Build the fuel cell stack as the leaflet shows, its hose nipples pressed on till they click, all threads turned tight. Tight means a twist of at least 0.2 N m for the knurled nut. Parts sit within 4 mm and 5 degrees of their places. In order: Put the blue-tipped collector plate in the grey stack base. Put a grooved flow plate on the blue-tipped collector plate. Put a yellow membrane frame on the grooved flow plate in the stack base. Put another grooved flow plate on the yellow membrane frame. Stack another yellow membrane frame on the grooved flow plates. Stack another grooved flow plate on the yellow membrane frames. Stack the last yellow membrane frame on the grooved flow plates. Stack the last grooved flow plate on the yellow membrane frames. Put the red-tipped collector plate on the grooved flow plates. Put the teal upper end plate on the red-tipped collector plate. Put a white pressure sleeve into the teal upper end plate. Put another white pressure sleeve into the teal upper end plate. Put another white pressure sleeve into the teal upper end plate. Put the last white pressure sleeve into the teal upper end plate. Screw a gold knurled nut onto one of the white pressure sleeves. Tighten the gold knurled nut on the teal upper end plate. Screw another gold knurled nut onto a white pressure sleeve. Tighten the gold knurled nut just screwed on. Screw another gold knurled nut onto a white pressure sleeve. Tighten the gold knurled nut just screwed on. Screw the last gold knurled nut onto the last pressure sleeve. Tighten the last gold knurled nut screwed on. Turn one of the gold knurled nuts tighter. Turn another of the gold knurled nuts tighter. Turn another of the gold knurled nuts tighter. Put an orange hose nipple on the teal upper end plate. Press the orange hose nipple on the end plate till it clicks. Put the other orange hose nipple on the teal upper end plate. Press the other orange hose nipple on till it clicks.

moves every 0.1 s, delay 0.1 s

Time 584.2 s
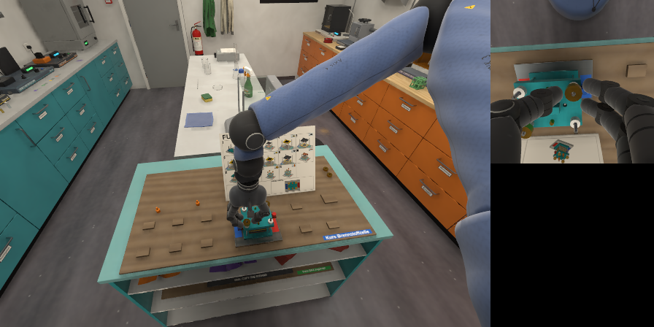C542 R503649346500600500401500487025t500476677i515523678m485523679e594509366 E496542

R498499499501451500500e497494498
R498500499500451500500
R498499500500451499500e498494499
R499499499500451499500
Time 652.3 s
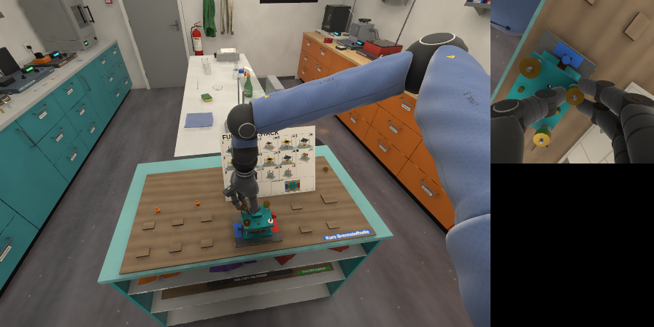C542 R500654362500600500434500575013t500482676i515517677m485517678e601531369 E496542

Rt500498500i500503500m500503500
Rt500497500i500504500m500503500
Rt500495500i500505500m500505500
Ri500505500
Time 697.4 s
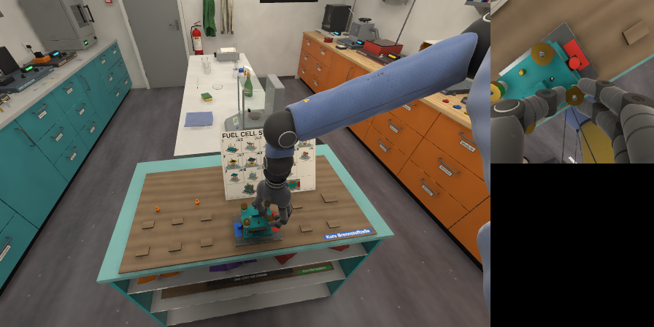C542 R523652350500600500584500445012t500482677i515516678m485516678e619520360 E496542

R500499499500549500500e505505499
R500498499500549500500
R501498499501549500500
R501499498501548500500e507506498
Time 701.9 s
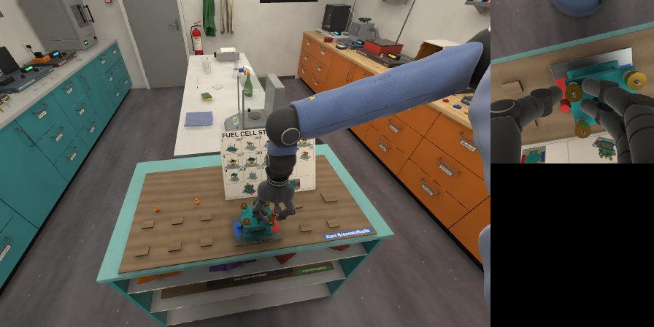C542 R524649350500600500400500502024t500476677i515522678m485522678e623525359 E496542

R498499499500451500500
R498499499500451500500e502496498
R499499499500451499500
R498498499500451499500
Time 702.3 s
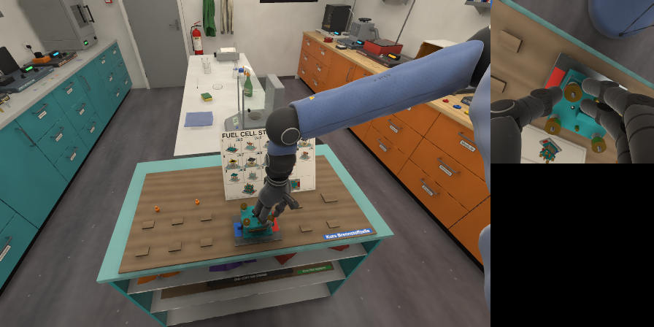C542 R523650350500600500423500436024t500476677i515522678m485522678e622523359 E496542

R498499499500451499500e500498500
R498499499500451500500
R498499499500450500500e502495498
R499499499500450500500
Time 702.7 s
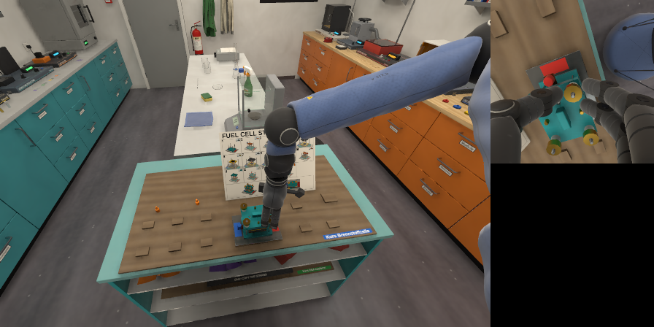C542 R523650350500600500485500401024t500476677i515522678m485522678e621522359 E496542

R498498499501451499500
R498498499501451499500e500498500
R498499498500451500500
R499499498500451500500e501497498
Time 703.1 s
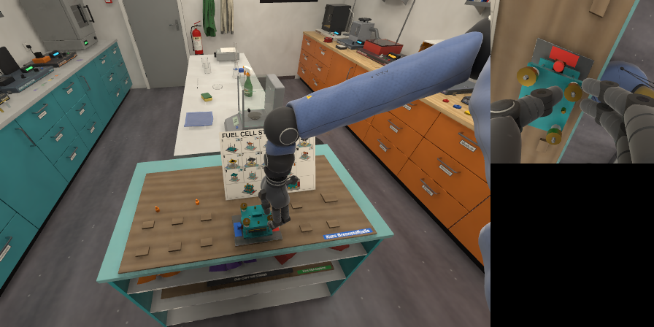C542 R523650350500600500554500416024t500476677i515522678m485522678e620520359 E496542

R499499498500451499500
R499499498500452499500e500496499
R499501498500455500500
R499503499500461500500e502500499
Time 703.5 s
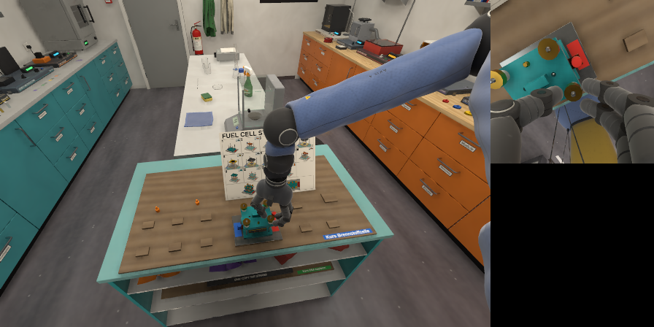C542 R523650350500600500596500472024t500476677i515522678m485522678e619518359 E496542

R499505499500473500500
R499505499500485500500
hold
hold
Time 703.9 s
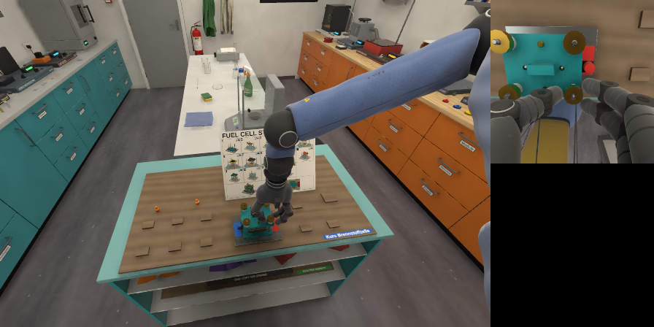C542 R523652350500600499599500514024t500476677i515522678m485522678e618518360 E496542

hold
Rt500506500i500495500m500494500
R498499499500503500500
R498499499500506500500t500502500i500495500
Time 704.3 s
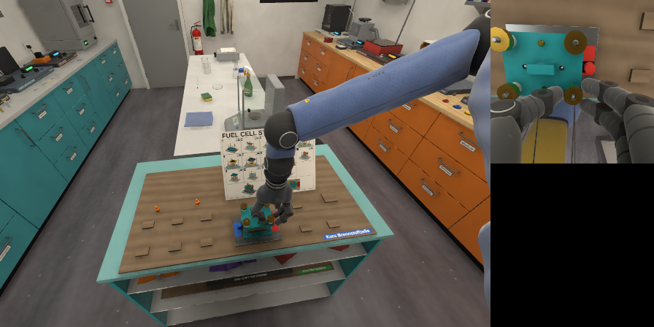C542 R523652350500600499599500514020t500478677i515520678m485520678e618518360 E496542

R499499499500511500500t500499499i500499500m500494500
R499499499501522500500t500512496i500492497m500492497
R499499499500534500500t500523490i500485494m500485493e503504499
R499499500500542500500t500530485i500479491m500480490
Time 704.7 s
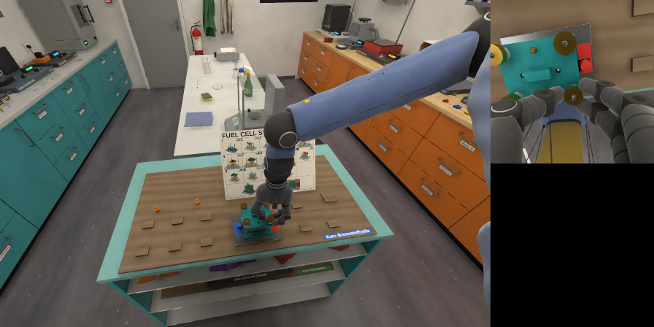C542 R522652350500600500599500490013t500480676i515517678m485515678e619519360 E496542

R499498500500547500500t500528486
R500498500500549500500e505505499
R500498500500549500500
R500498499500549500500
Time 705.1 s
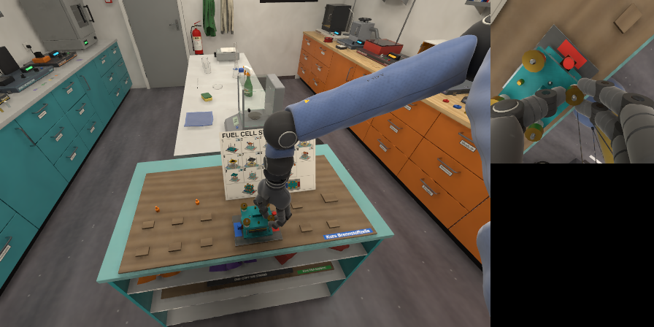C542 R522653350500600499571500430011t500482676i515516677m485514677e619521360 E496542

R501498499501549500500e508506498
R501498499501549501500
R501498499500548501500e506505497
R501498498500548500500
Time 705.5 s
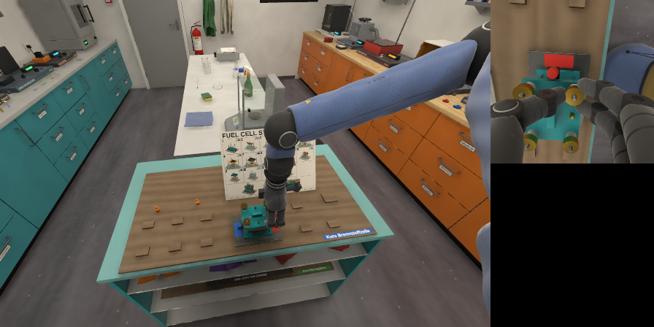C542 R523653351500600500508500400011t500482676i515516677m485514677e621523360 E496542

R501498498500549500500e503505499
R501498498500549500500
R501498498500546501500e505506497
R500498497500539500500
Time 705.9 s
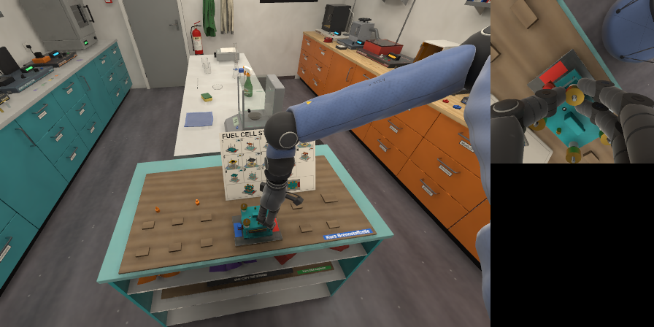C542 R523653351500600500442500419011t500482676i515516677m485515677e622525360 E496542

R500498497500532500500
R500498498500525500500
R500498498500519500500e504501498
R499498497500515500500
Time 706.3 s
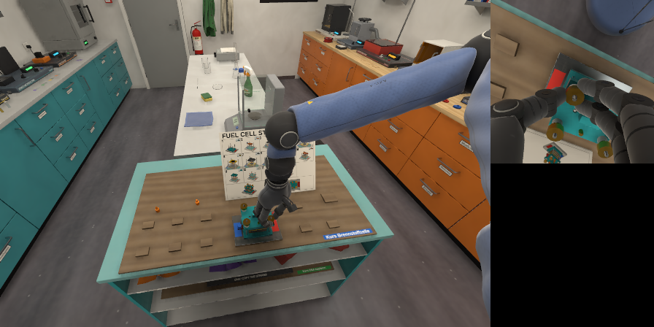C542 R524653350500600500413500451011t500482676i515516677m485515677e622527359 E496542

R499498498500513500500
R499498498500512500500
R499498497500510500500
R499498498501507500500
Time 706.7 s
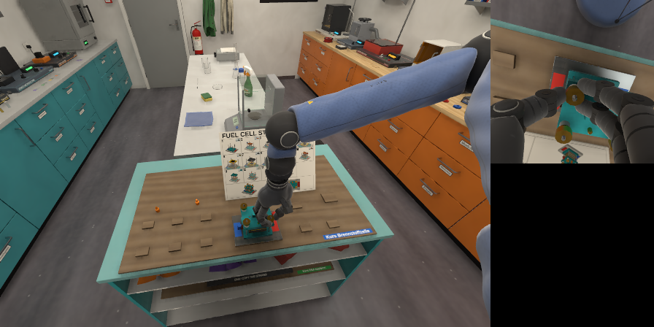C542 R524653350500600500405500468011t500482676i515516677m485515677e623527359 E496542

R499498498500504500500
R499498498500504500500
R499498498500504499500
R499498498500504499500
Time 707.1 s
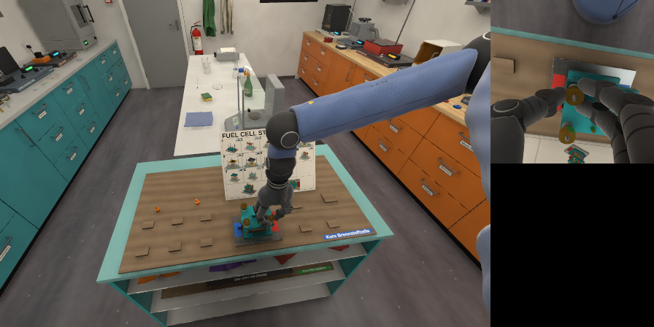C542 R524653350499600500403499474011t500482676i515516677m485515677e623527359 E496542

R499498498500504500500
R499498498500504500500
R499498498500504500500
R499498498500504500500
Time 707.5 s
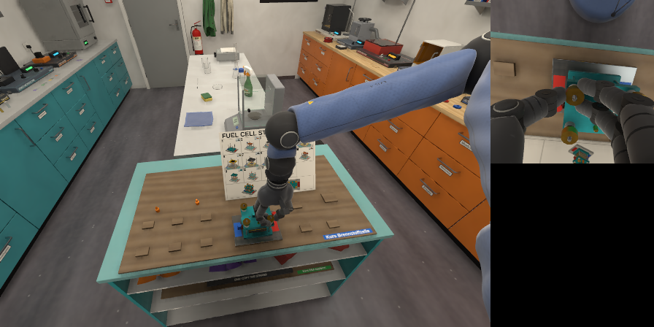C542 R524653350500600500402500479011t500482676i515516677m485515677e623528359 E496542

R499498498500504500500
R499498498501504500500
R499498498501506500500e500498499
R499498498500509500500
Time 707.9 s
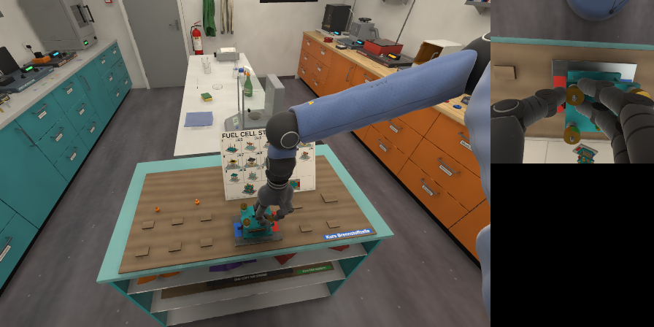C542 R524653350500600500401500485011t500482676i515516677m485515677e623528359 E496542

R499498498500511500500
R499498498500512500500
R499498498500511500500t500526487i500480491m500479490
R499498498500508499500
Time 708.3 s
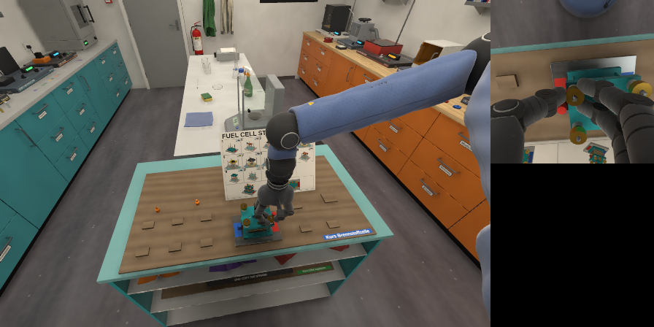C542 R524653350500600500400500500011t500482676i515515677m485516678e623528359 E496542

R499499499500498500500
hold
hold
hold
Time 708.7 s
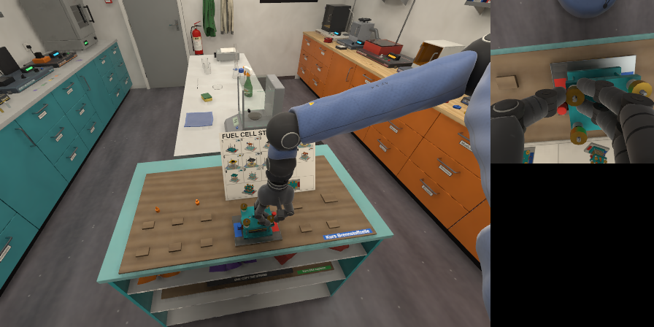C542 R524653350499600500400499499011t500482676i515515677m485516677e623528359 E496542

hold
R499498499500504499500t500519492i500486495m500484494
R499497499500507499500t500506498i500496499m500495499
R498496499500507499500t500499500i500501500m500501500
R499495499500503500500t500498500i500502500m500502500
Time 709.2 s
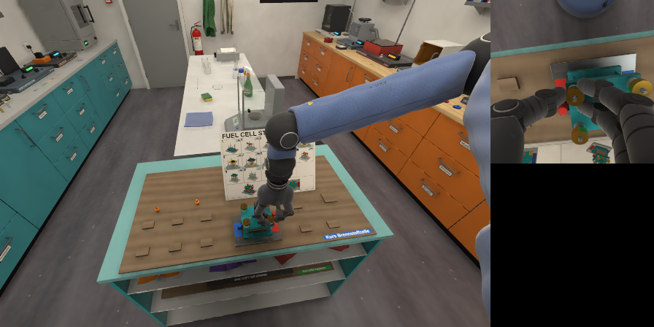C542 R524653350500600500400500503012t500482676i515515677m485517678e623528360 E496542

R499491500501489500500t500497499i500503499m500502499
R499486500501474500500i500503499m500502499e502489496
R498482500500461499500e503484496
R498482500500454499500i500502500e504485495
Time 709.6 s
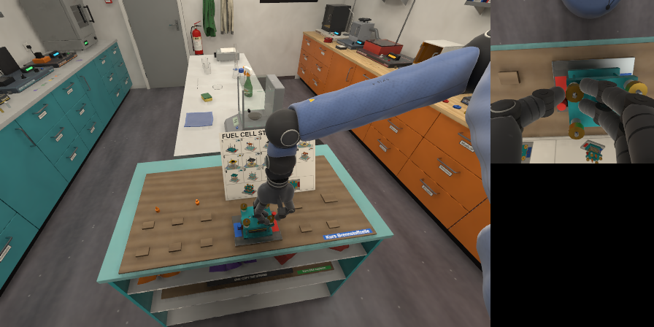C542 R524650350500600500401500488019t500478676i515519677m485520678e623526359 E496542

R497485499500451499500t500499501i500502501e504489496
R496490499500450499500i500502501m500501500e502492498
R495494498500450499500t500499501i500502501e499495500
R492497498500450499500t500499500e496497502
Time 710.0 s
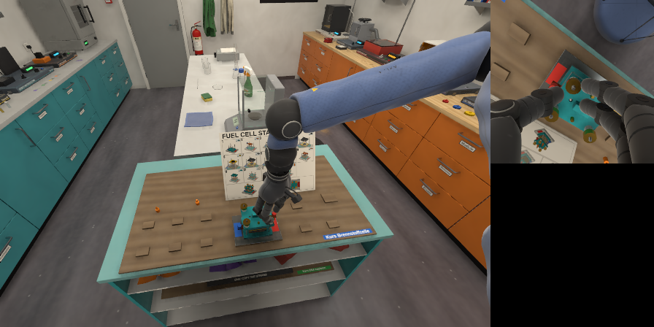C542 R523644351500600501432500427022t500477676i515521678m485521678e622520358 E496542

R490499498500450499500t500499500e494497503
R488500497500449499500e492498504
R487499497500448500500e491496503
R486499496500448500500e489496504
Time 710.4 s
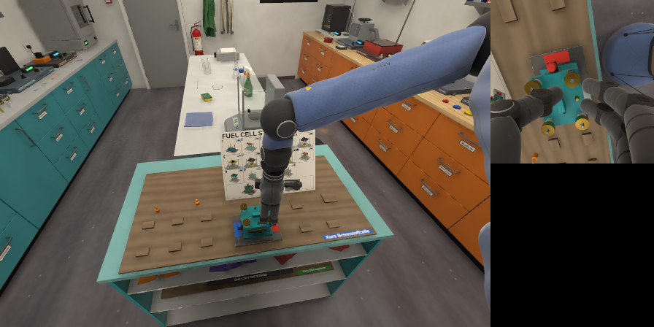C542 R520644350500600500499500400023t500476676i515522678m485522678e618518360 E496542

R485499496500448500500e487496504
R484499496500448499500
R483499497500448499500
R483499497500448500500e487497505
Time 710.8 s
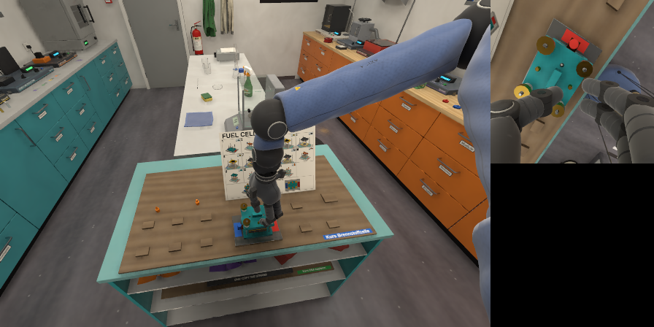C542 R514644349500600500568500427024t500476676i515522678m485522678e611515362 E496542

R484499496500448500500e487497505
R485499495500448500500e487496504
R486499495500448500500e488496503
R488499496500448500500e489496502
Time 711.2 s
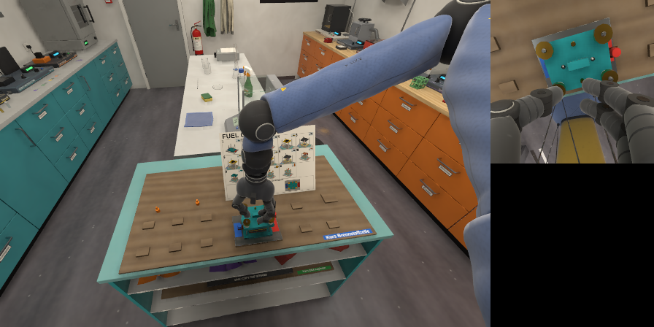C542 R507644347500600500600500495024t500476676i515522678m485522678e603513364 E496542

R489499497500449500500e491496502
R491499497500450500500e492496501
R494500498500450500500e494496500
R496502498501450500500
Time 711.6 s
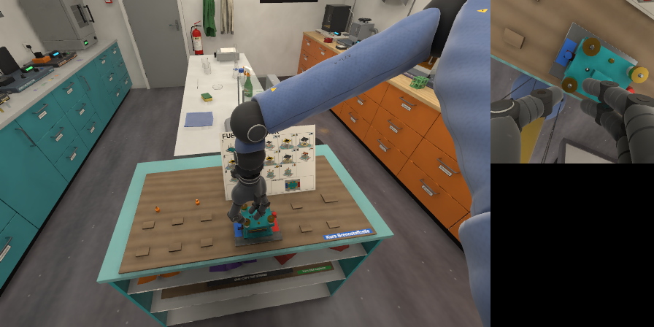C542 R503644346500600499577501564024t500476676i515522678m485522678e598510365 E496542

R497508498501452500500
R498514498500456499500
R499516499500465499500
R499515500500477500500e499509503
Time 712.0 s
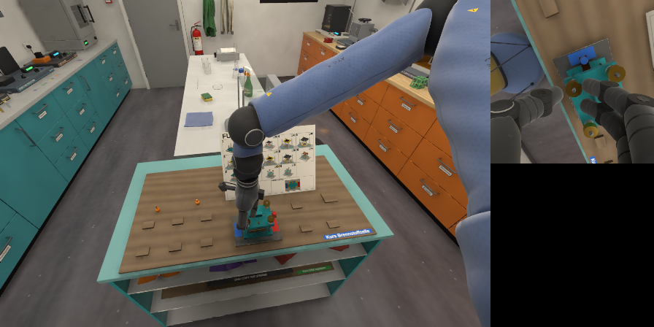C542 R502648346500600500518500598024t500476676i515522678m485522678e595511366 E496542

R500511499500488500500
hold
Rm500502501
hold
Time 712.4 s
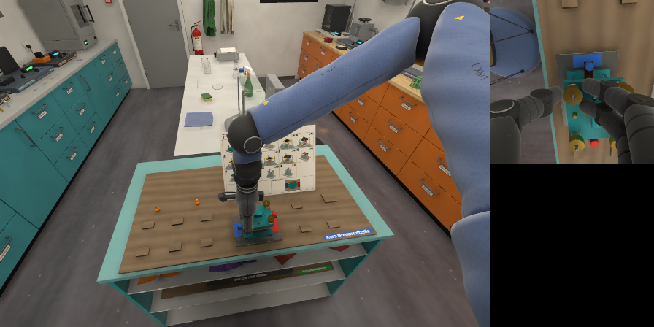C542 R502653346500600500495500600023t500476676i515522678m485521677e593513367 E496542

hold
R499499499500501500500t500505500i500495500m500497501
R499499499500503500500
R499500498500506500500i500495500m500496500
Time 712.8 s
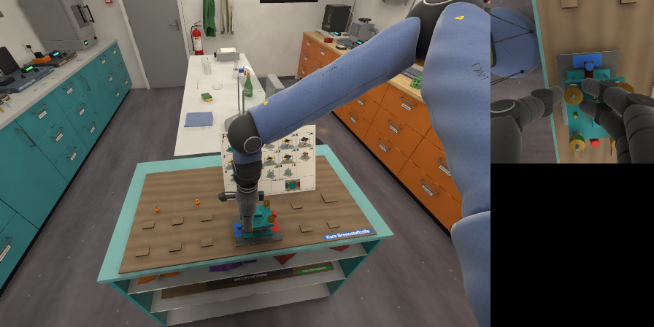C542 R502652346500600500496500600020t500478677i515520678m485520678e593513367 E496542

R499499498500511500500t500499500i500499500m500495500
R499499499500522500500m500495500
R498499499500534500500t500511496i500491497m500493497
R498499499500543501500t500522491i500484494m500486494e505508500
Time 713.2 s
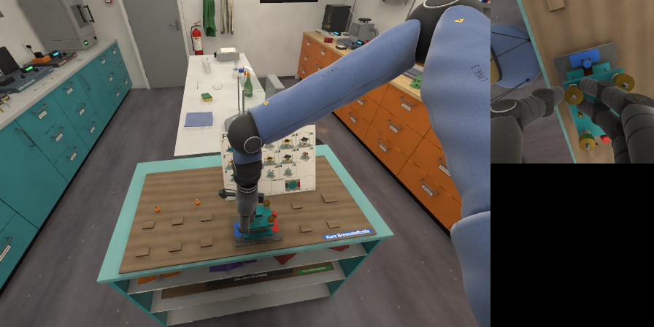C542 R502653346500600499521501598018t500478677i515519678m485517679e594515368 E496542

R498499499500548501500t500530485i500478490m500480490
R498499500500550500500t500528486
R498499500500550500500i500479491m500481492e504506500
R499498500500550500500
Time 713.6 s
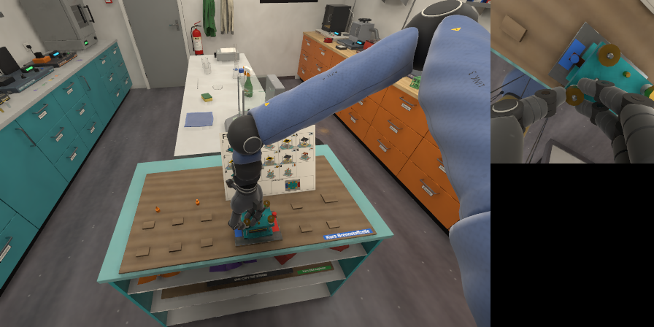C542 R502653346500600499579501562011t500482676i515516677m485515677e595518368 E496542

R499498500500550500500
R499498500500550500500
R499498500501550501500e506507500
R500498500501550501500
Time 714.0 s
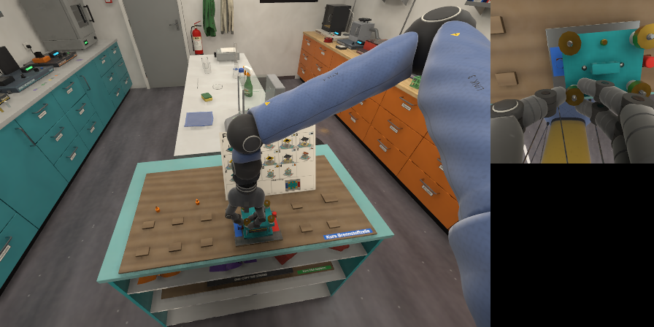C542 R502653346500600499600500494011t500482676i515516677m485515677e596521368 E496542

R500498500500550500500
R500498500500550500500e506507500
R500498500500550500500
R500498500500550501500e507507499
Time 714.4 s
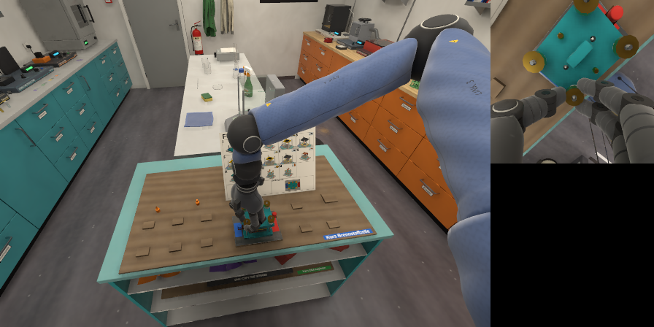C542 R502653347500600500570500429011t500482676i515515677m485515677e597524369 E496542

R500498499500550501500
R500498499500550500500e506506500
R500498499500551500500t500524489i500482493m500482493
R500498499500550500500t500525488i500481492m500481492e505506499
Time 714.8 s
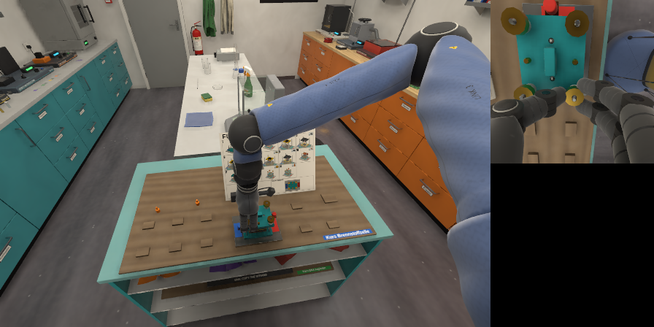C542 R502653347500600500505500400011t500482675i515515677m485515677e599527369 E496542

R500498499500550500500t500520491i500485494m500485494
R500499499501550500500t500518492i500486494m500486494
R500499498501548500500e503499500
R499498498500542500500t500520491i500485494m500484493e498483499
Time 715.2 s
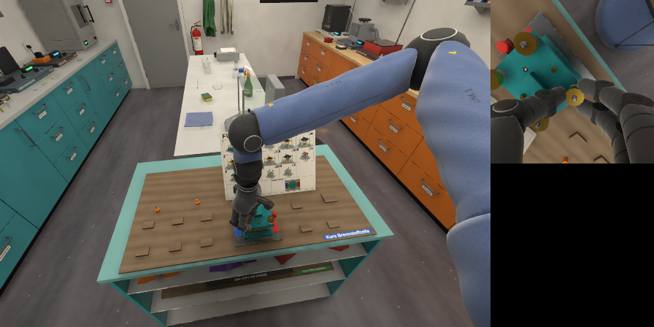C542 R503653347500600500437500422011t500482676i515516677m485516678e600529369 E496542

R499499499500535500500t500522490i500483493m500483493e496484498
R499498499500527500500
R499498499500521500500t500525489i500481492m500481492
R499499499500516500500t500526487i500480491m500480491
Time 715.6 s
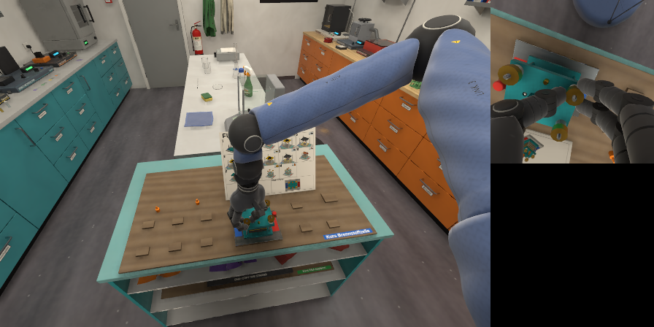C542 R503652347500600500409500460011t500482676i515516677m485516677e598524369 E496542

R499498499500513500500m500479491
R499498499500511500500
R499498499501511500500i500481492
R499498500501508500500
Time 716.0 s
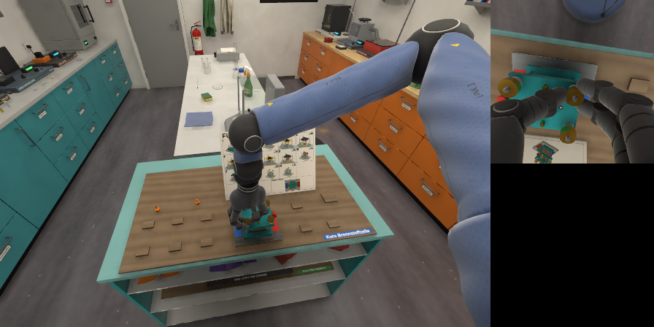C542 R503653347500600500403500477011t500482676i515514677m485516678e599526369 E496542

R499499499500498500500
hold
hold
hold
